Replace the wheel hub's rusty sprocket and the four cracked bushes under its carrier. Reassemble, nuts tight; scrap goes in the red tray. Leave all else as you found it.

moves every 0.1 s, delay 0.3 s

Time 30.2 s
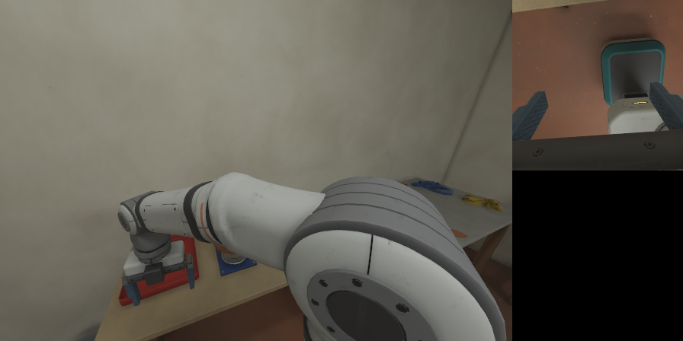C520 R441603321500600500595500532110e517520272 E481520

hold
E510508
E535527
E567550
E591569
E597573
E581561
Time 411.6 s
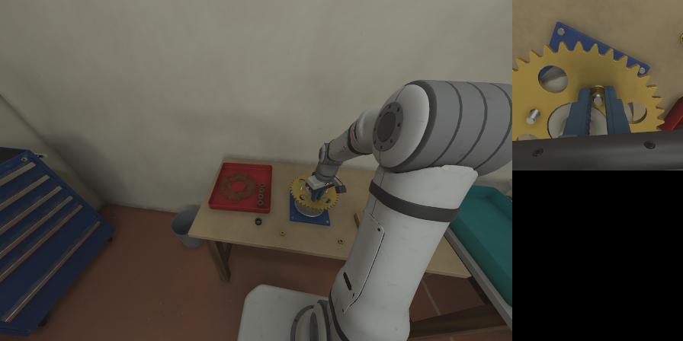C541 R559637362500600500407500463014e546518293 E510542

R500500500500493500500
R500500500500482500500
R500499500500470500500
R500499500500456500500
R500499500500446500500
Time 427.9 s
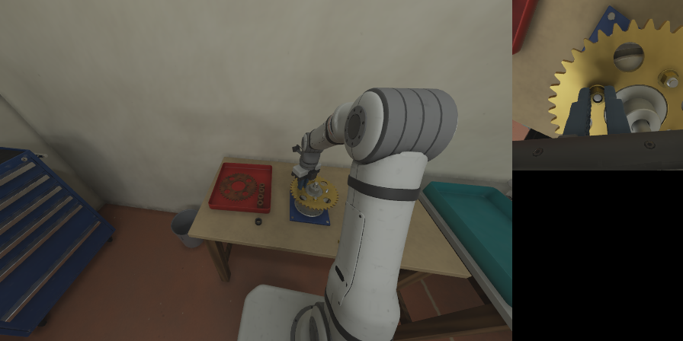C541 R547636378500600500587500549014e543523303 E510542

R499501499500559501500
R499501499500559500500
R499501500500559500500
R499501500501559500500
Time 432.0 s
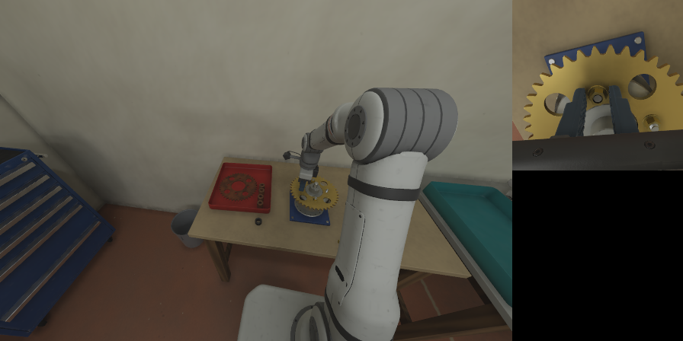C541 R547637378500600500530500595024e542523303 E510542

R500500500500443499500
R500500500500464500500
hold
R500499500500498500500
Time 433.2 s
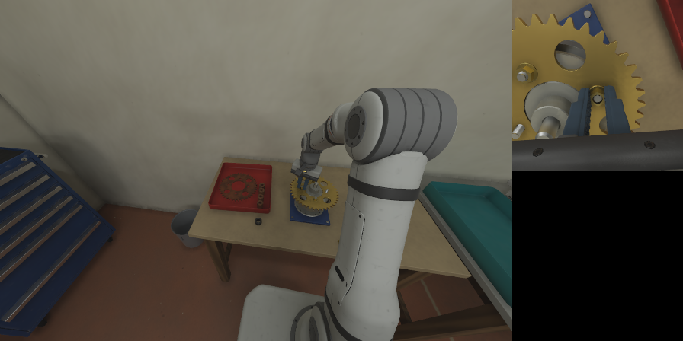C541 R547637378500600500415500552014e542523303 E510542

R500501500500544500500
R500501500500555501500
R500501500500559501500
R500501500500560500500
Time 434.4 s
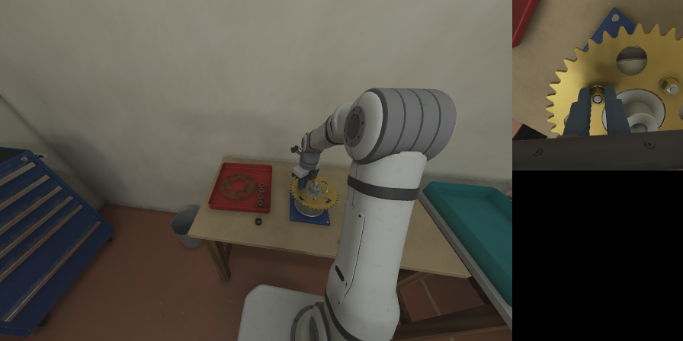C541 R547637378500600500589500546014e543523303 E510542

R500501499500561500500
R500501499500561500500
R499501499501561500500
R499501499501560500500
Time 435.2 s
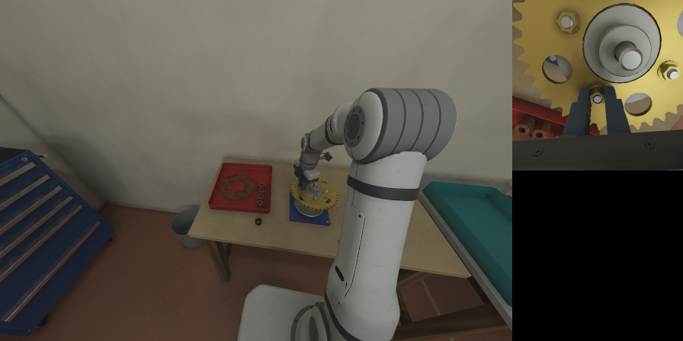C541 R547637378501600500526500403014e542523303 E510542

R499501500501561500500
R499501500501556500500
R499501500501535501500
R499501500500513501500
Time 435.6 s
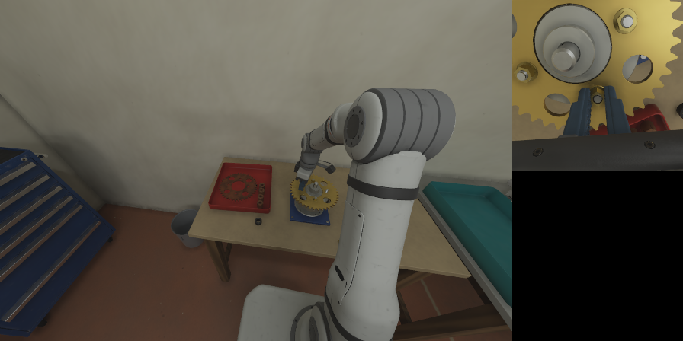C541 R547637378500600500440500420014e542523304 E510542

R500501500500503500500
hold
hold
R500501500500499500510
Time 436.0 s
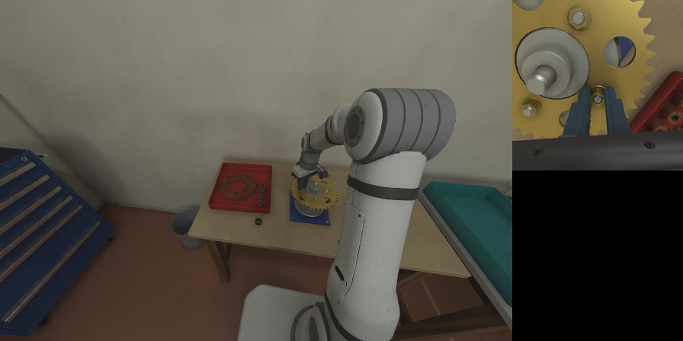C541 R547637378500600500412500452014e542523304 E510542

R500501500500498500500
R500501500500496500500
R499500500500492500500
R499499500500482500500
R500499500500470500500
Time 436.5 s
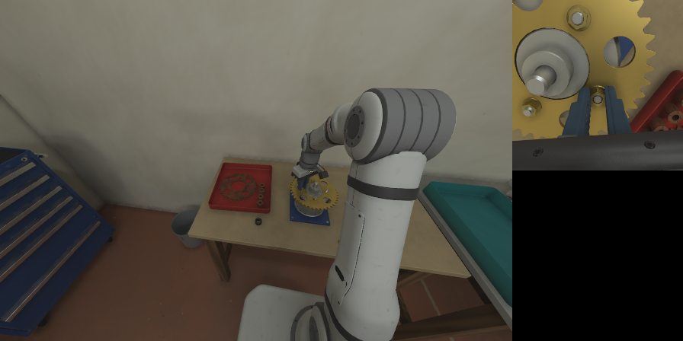C541 R547637378500600500412500452015e543523304 E510542

R500499500500456500500
R500499500500445500500
R500499500500441500500
R500500500500440500500
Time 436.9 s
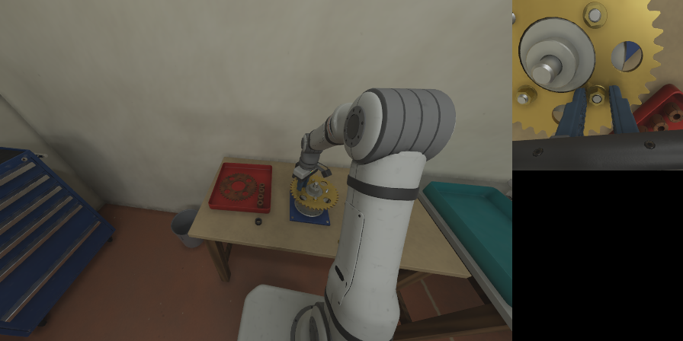C541 R547637378500600500428500431024e542523304 E510542

R500500500500439500500
R500500500500439500500
R500500500500439500500
R500500500500440499500
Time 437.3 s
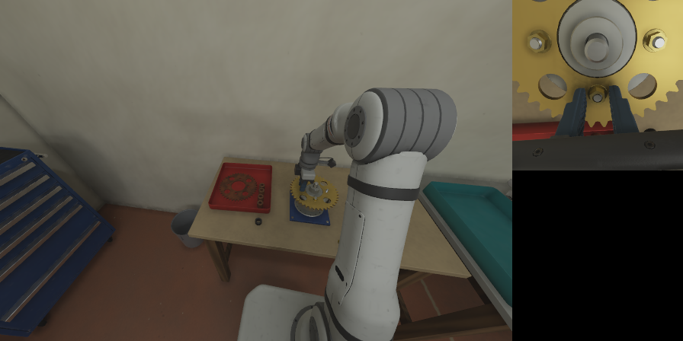C541 R547637378500600500504500400024e542523303 E510542

R500500500500440499500
R500500499500439500500
R500500499500439500500
R500500500500439500500
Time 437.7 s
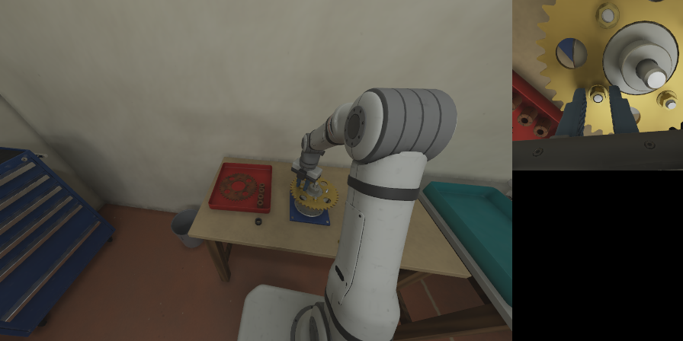C541 R547637378500600500573500432024e542523303 E510542

R500500500500439499500
R501500500500440499500
R500499500500440500500
R500499500500439500500
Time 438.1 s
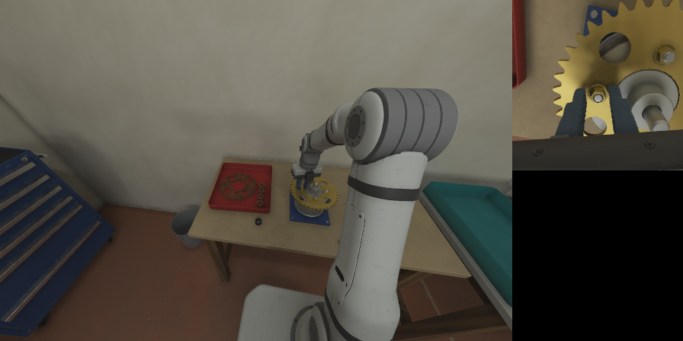C541 R547637378499600500597500526024e543523303 E510542

R500500500500439499500
R500500500500440499500
R500500500500440500500
R500500500500439500500
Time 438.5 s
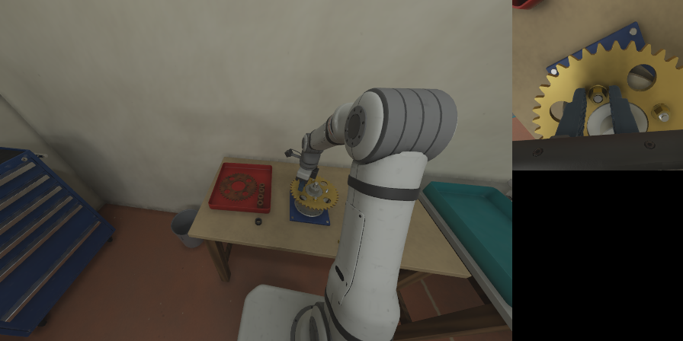C541 R547637378499600500550500586024e543523303 E510542

R500500500500439500500
R500500500500443499500
R500500500500464499500
R500499499500487500500
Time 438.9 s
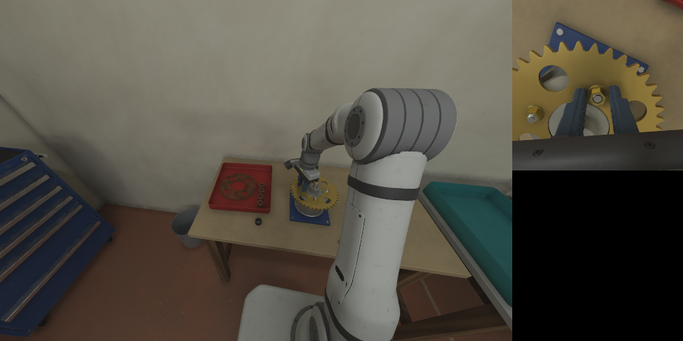C541 R547637378500600500464500593024e543523303 E510542

hold
hold
R500500500500501500476
hold
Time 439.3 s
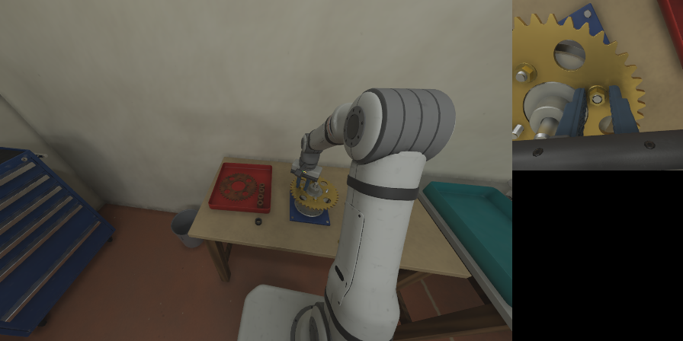C541 R547637378500600500414500551024e542523303 E510542

R500500500500503500500
R500500500500507500500
R500501500500518500500
R500501500500530500500
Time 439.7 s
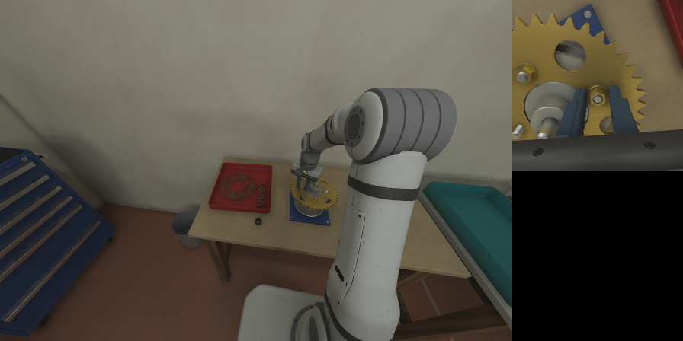C541 R547637378500600500415500552020e543523303 E510542

R500501500500544500500
R500501500500555500500
R500501500500560500500
R500501500500561500500
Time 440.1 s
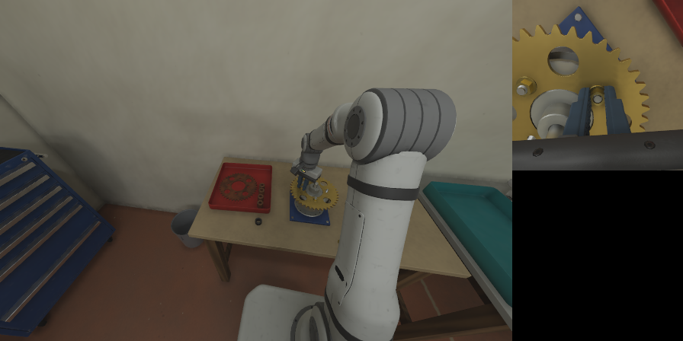C541 R547637378500600500431500572014e542523304 E510542

R500501500500561500500
R500501500501561500500
R500501499501561500500
R500501499500561501500
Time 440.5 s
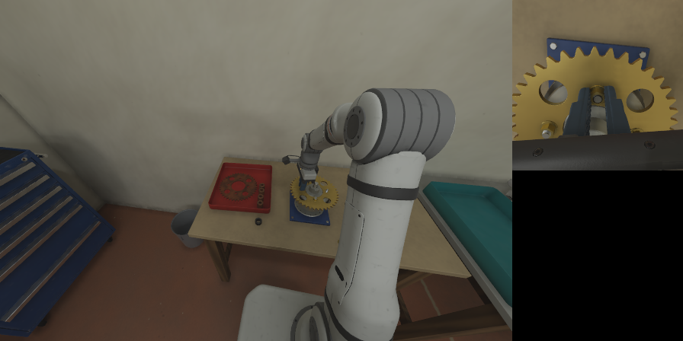C541 R547637378500600500508500600014e542523304 E510542

R500501499500561501500
R500501499500561500500
R500501499500561500500
R500501499500561501500
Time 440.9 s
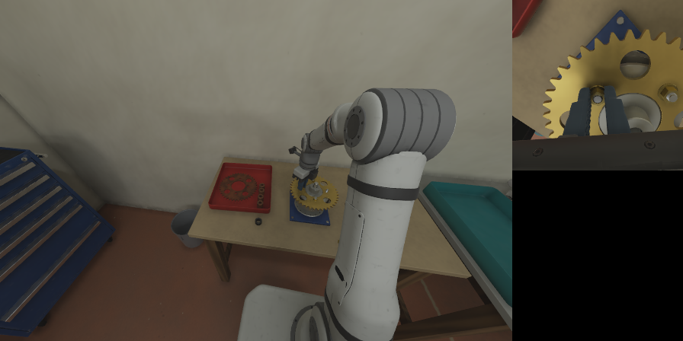C541 R547637378500600500583500556014e543523303 E510542

R500501499500560501500
R500501499500560500500
R499501499500561500500
R499501499501561500500
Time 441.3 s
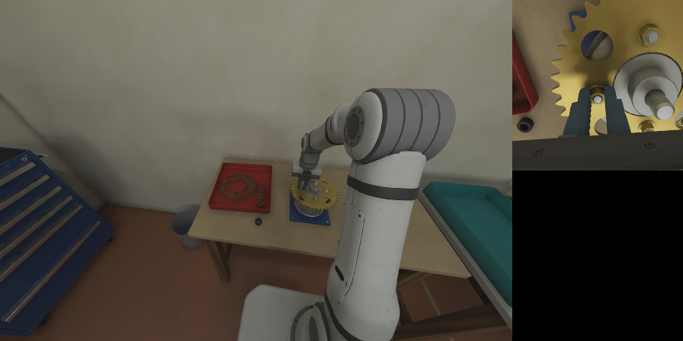C541 R547637378500600500595500470014e543523304 E510542

R499501499501561500500
R499501499500561501500
R499501500500560501500
R499501500500560501500
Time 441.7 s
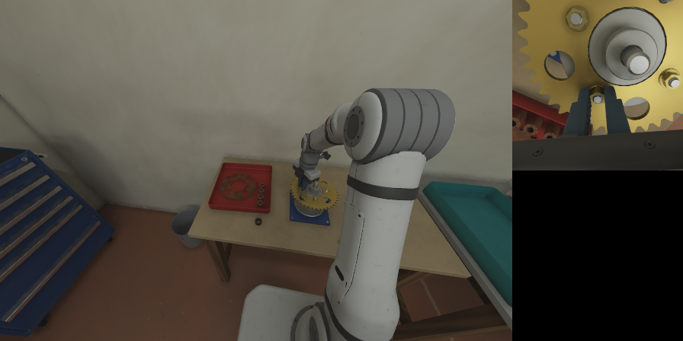C541 R547637378500600500536500407014e542523304 E510542

R499501500501561501500
R499501500501557500500
R499501500500536500500
hold
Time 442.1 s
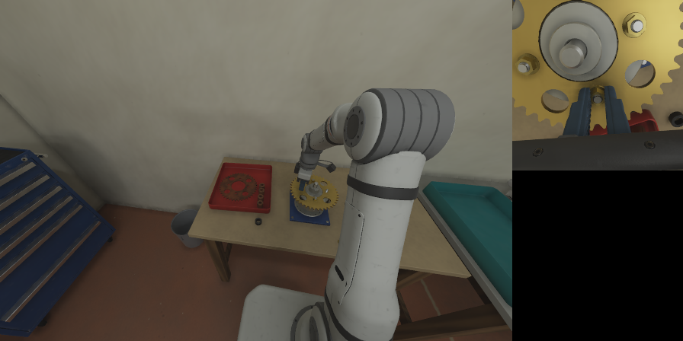C541 R547637378500600500460500408014e542523304 E510542

R500501500500502500500
hold
R500501500500500500510
R500501500500499500500
